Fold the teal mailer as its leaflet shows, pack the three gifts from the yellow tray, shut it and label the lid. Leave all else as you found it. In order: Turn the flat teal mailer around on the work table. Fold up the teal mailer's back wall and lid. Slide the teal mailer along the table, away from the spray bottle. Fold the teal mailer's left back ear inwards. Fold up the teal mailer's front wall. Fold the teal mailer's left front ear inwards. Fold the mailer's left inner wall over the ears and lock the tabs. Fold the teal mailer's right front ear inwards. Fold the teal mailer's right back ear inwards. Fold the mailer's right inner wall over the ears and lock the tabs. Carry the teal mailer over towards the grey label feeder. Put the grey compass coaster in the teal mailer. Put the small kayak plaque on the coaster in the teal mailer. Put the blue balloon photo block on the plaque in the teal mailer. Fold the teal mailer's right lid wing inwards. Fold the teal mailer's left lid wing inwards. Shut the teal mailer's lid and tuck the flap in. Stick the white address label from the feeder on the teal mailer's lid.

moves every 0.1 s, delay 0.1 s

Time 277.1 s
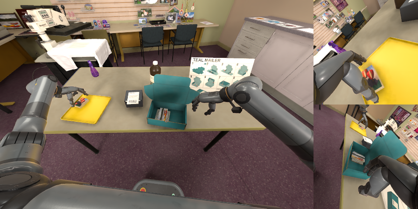C548 R560612337500600500417500556042t517518623i526576624m506576625r485576621e621583248 L362640383502600501467501406096t517513622i529395624m506394625r487460567e393588283 E506549

L499515500
L500513500
L501509500
hold
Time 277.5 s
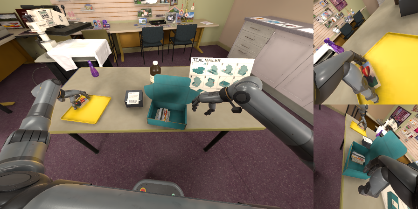C548 R560612337500600500417500556042t517518623i526576624m506576625r485576621e621583248 L362646383501600501466502406096t517513622i529395624m506394625r487460567e395588285 E506549

hold
Lt500499500
Lt500489502i499508501m500504500
hold
Lt500490502m500504500
Lt500493501i500505500m500504500
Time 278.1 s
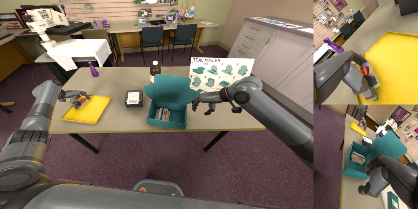C548 R560612337500600500417500556042t517518623i526576624m506576625r485576621e621583248 L362646383501600501467501406092t517507623i528401625m506396625r487460567e395589285 E506549

Lt500494500i500505500m500504500
Li500505500m500505500
Lt500494500i500505500m500505500
Lt500497501i500501500m500505500
Li500499500m500505500
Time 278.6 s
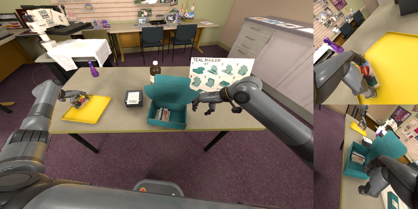C548 R559612337500600500417500556042t517518623i526576624m506576625r485576621e621583248 L362646383501600501467501406081t517503623i528407625m506402625r487460567e395588285 E506549

Lm500505500
Lt500499500m500505500
Lt500496501i500502501m500501500
Lt500487502i500506501m500504500r500500498
Lt501478501i499510500m500508499r500500497
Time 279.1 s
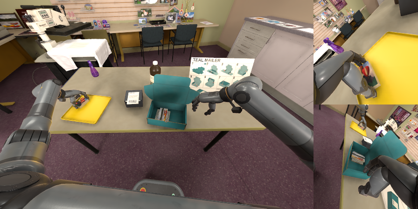C548 R559612337500600500417500556042t517518623i526576624m506576625r485576621e621583248 L362646383501600501467501406080t517503623i528407625m506407625r487460567e395588285 E506549

Lt501475500i499511500m500510499
Lr500500497
Lm500510499r500500497
hold
